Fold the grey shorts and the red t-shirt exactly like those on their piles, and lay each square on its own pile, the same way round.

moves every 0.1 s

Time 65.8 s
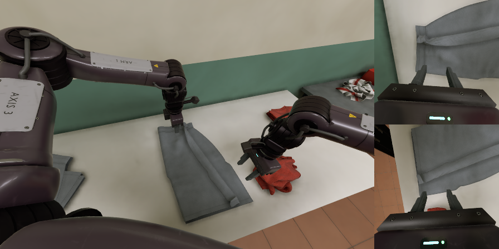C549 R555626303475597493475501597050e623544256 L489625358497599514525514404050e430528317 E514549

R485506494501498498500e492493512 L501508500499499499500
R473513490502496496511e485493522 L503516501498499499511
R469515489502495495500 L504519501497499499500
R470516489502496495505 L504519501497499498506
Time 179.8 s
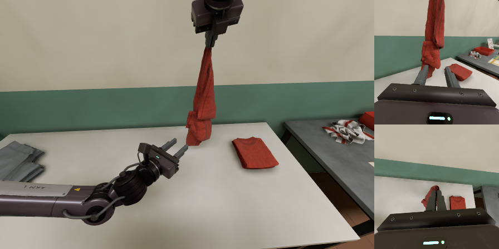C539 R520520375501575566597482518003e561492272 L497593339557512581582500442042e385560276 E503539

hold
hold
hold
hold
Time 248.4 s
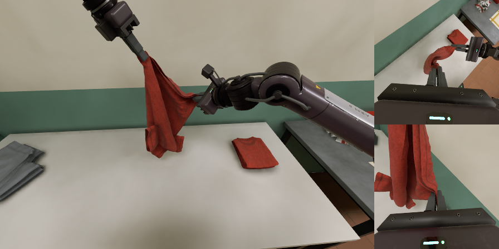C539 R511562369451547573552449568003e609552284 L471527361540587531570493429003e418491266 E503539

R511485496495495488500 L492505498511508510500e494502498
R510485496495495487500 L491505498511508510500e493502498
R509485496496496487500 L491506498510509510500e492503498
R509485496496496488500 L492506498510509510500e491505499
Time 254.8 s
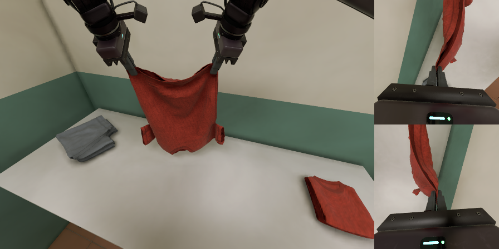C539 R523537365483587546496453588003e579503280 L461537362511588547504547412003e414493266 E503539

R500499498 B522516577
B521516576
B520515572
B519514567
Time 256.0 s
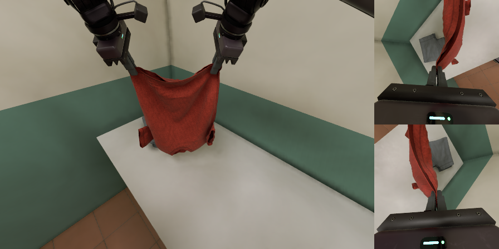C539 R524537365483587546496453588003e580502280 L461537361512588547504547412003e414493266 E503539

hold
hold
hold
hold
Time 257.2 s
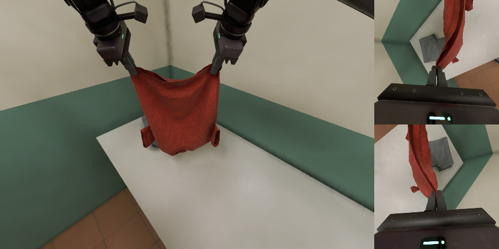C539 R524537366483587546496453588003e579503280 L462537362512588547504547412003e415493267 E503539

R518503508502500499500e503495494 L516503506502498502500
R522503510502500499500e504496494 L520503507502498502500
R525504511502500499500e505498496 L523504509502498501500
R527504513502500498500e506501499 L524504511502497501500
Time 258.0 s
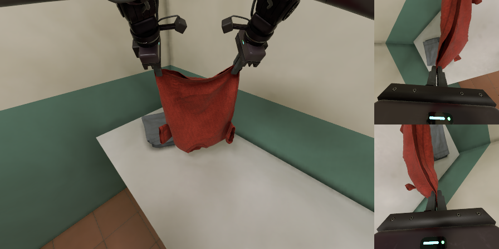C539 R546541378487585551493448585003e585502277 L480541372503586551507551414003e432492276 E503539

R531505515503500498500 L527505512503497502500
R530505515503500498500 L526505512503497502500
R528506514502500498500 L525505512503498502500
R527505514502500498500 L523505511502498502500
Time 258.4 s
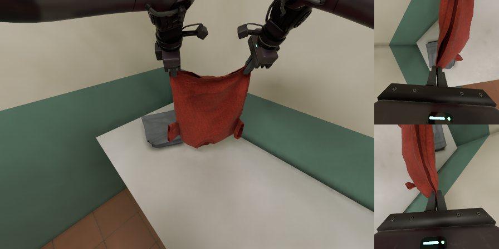C539 R557544384489584553492446584003e588505278 L491544377498584554509554416003e445495281 E503539

R525504513503500498500 L521505510502497502500
R522504511502500498500 L519504509502498502500
R519503509502501498500 L516503507502498501500
R515502508 L512502506502498501500
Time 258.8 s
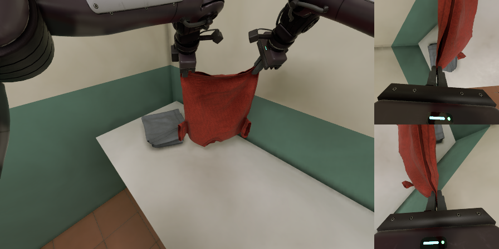C539 R569546391492582556490443582003e588508280 L501546382494582556510557418003e458498284 E503539

R509501504501500499500 L506502503
L501500500
hold
hold
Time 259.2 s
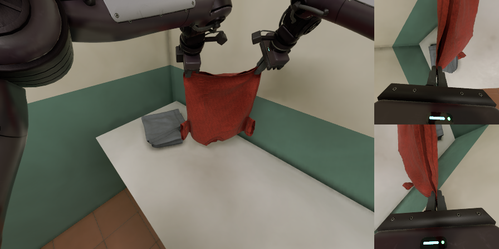C539 R572547392493582557490443582003e588509280 L503547384493582557510557419003e461500285 E503539

hold
hold
hold
R498500498 L497500499
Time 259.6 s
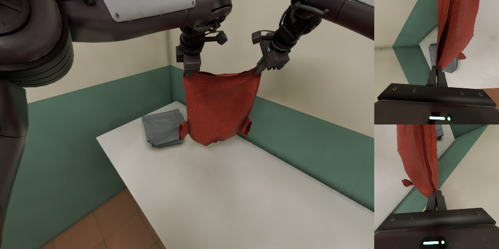C539 R572547393493582557490443581003e589509280 L503547384493582557510557419003e461500285 E503539

hold
L497500498
hold
hold
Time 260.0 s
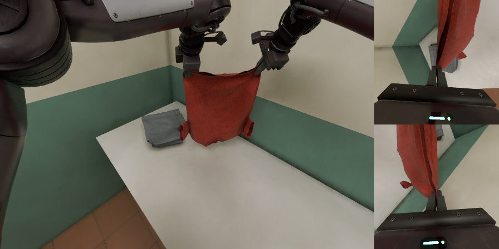C539 R572547392493582557490443581003e589509280 L503547384493582557510557419003e461500285 E503539

hold
hold
hold
hold
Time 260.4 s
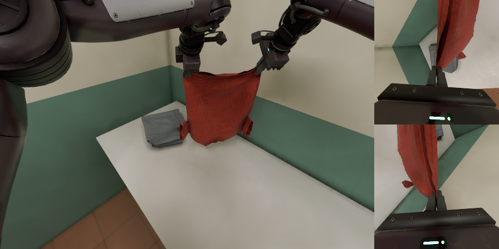C539 R572547392493582557490443581003e589509280 L503547384493582557510557419003e461500285 E503539

hold
hold
hold
hold
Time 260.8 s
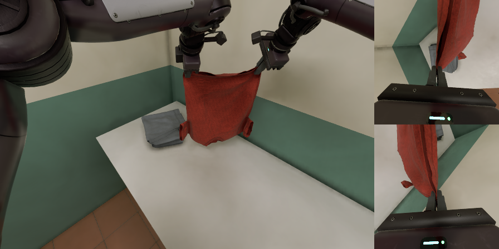C539 R572547392493582557490443581003e589509280 L503547384493582557510557419003e461500285 E503539

hold
hold
hold
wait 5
R503504499501500500500 L502505499
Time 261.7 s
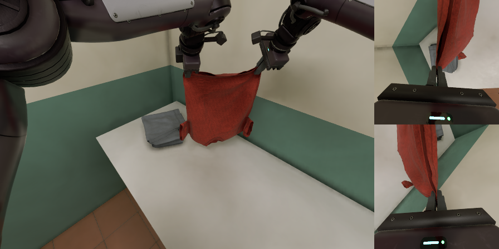C539 R572547392493582557490443581003e589509280 L503547384493582557510557419003e461500285 E503539

R508510499 L507510499501500500500
R511514499501500500500 L510514499
R512515498 L511516498501500500500e507506504
R512516496502500500500 L511517496502500500500
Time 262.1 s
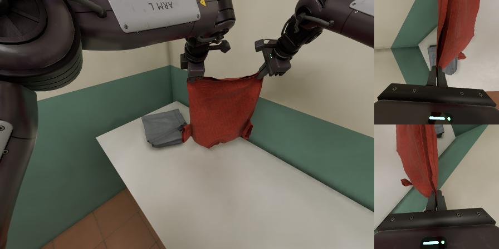C539 R576552393492581558490442581003e594511279 L507552384493582557510558419003e463502286 E503539

R511517494 L510517494
R510517492502500500500 L509517492502500499500
R509518491e514507493 L509518491
R508518488e513506493 L507518488
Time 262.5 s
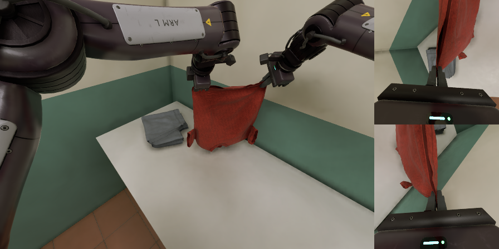C539 R581560391492580560490440579003e603515275 L512560382493580560510560421003e462503287 E503539

R507517484499500499500 L506519484499500500500
R505517479498500499500 L504518479498500500500
R503517475498500500500 L502518476498500500500
R500517474498500500500 L500517474498500499500
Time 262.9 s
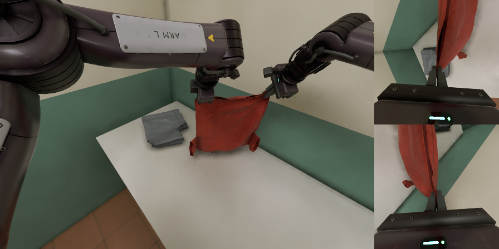C539 R584569382493581558490442581003e610518269 L515569374493581558510558419003e460503288 E503539

R498517474498500500500 L498517473498499499500e494498500
R496518475498500500500 L496518475498499500500
R495519476498500499500 L494519476498500500500
R492519476498500499500 L492520476498500500500
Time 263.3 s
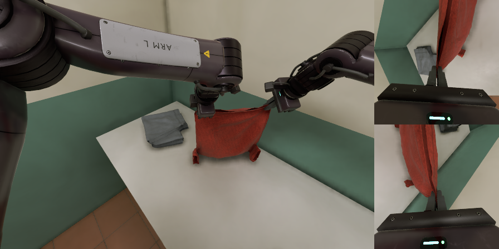C539 R583578372493583556490444582003e616522264 L514578363493583556510556418003e455502288 E503539

R489519476498500500500 L489520476498500500500
R487519476 L487519476
R487519476499500500500e506506494 L486519476498500499500
R488518476e504504495 L487518476
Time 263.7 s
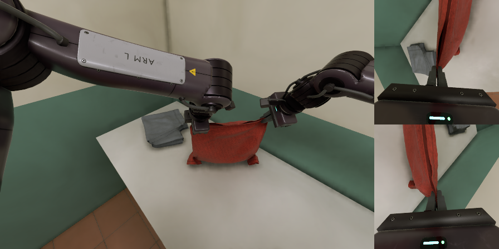C539 R579587362493584554490446583003e621525260 L509587353494584554510554416003e449502289 E503539

R488517477499500500500 L488517477
R489517478 L489516478
R490516479 L490516479e496501501
R491515480 L490515480
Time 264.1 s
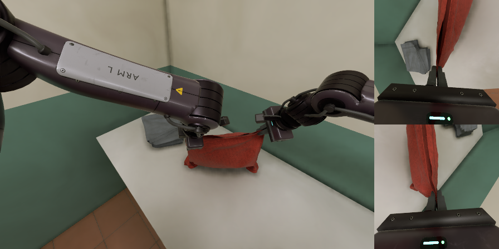C539 R574594353493584553490446584003e624528256 L505594344494585553510553416003e445503290 E503539

R491514480 L490514481
R491512482 L491513482
R491511484 L492512483
R492510485e502508500 L493510485
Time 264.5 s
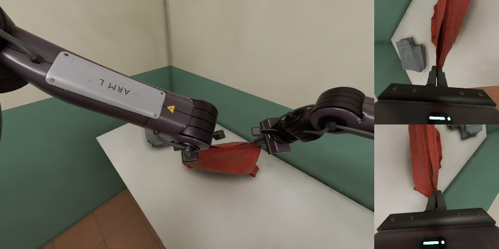C539 R571600345493584553490446584003e625531254 L501601336494585553510553416003e443504291 E503539

R494509486e502509500 L493509486
R495508487e502507499 L494508488
R495506489 L494506490
R496503494 L496504493
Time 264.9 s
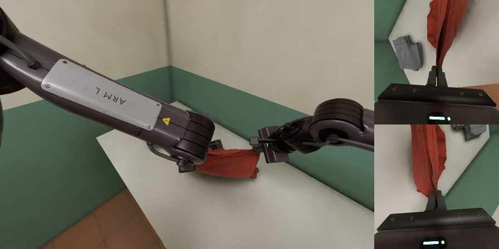C539 R569604340493584553490446584003e627535253 L499604331494585553510553416003e442504291 E503539

L498501497
hold
R499499499
hold
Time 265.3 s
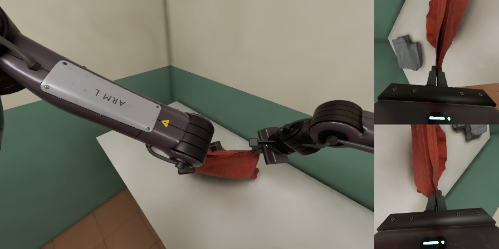C539 R568605340493584553490446584003e627535253 L499605331494585553510553416003e442504291 E503539

hold
hold
R498498499
hold
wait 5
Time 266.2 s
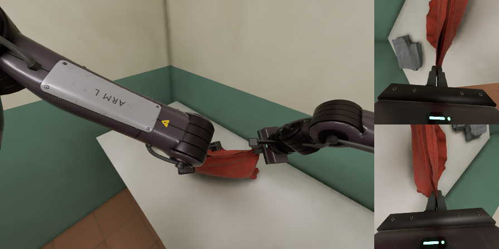C539 R568604340493584553490446584003e627535253 L499605331494585553510553416003e442504291 E503539

R499499500 L498500500 B499500500
R498499501 L497500501 B498499500
R497499502 L497499502 B497498500
R497499503 L498499502 B496498500
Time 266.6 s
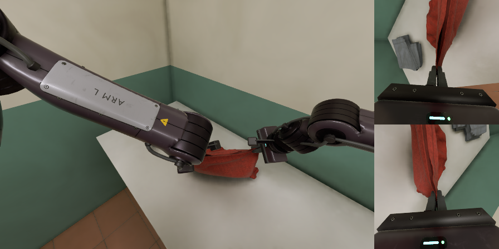C539 R568604341493584553490446584003e626534254 L498605332494585553511553416003e442504292 E503539

R497499504 L497499503 B495497500
R497499505 L496499505 B494497500
R496499505500500499500 L496499506 B493496500
R495499506 L495499507 B493496500
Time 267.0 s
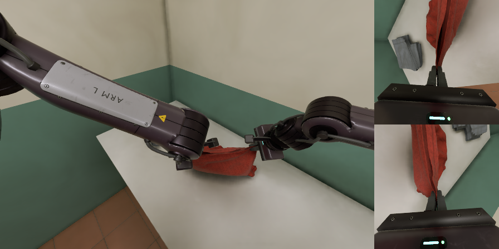C539 R566605343494585553489447584003e625533257 L497605335494585553510553416003e440505292 E503539

R495498508 L494499508e498500500 B492495500
R495499509 L494500509 B491495500
R494499509 L494499509 B490495501
R494499509 L494499509 B489495501
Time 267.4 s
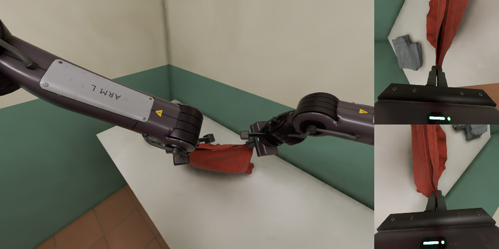C539 R564605348494585553489447584003e622532261 L495605339494585553510553416003e438505292 E503539

R493498510 L493499510 B488494500
R493498511500500500500 L493499511 B488493500
R493499512 L493499512 B487493500
R493500512 L493499513 B487493500
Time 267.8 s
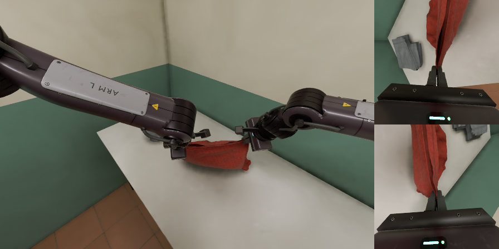C539 R562605353494585553490447584003e619530267 L492605345494585553510553416003e436506293 E503539

R493499513 L493499513 B486493500
R492498513 L492499513 B486492501
R492499513 L491499513 B486492501
R492499513 L492499513e498502501 B486492500
